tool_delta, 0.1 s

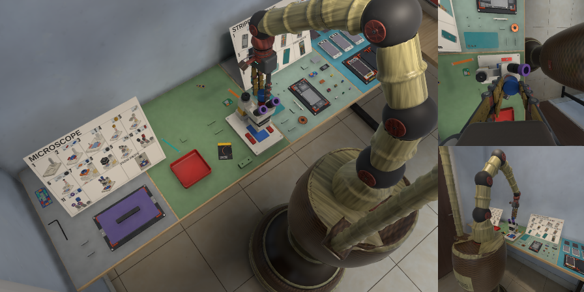R 188 1015 747, 13 98 -17, 57 -22 -79, 36. Base. Camera 2092, 3 89 46, 100 -3 0

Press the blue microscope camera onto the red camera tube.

R500502500504500500464 B500500500
